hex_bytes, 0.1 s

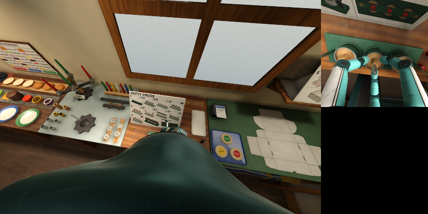R 45 815 211, 0 100 1, 87 0 -50, 31, tips 0 -24 152, 21 12 152, -20 12 152. Base. Camera 887, 0 86 51, 100 0 0

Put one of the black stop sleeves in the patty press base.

8018007A7800800800C638007F2807800800800800800800800800800
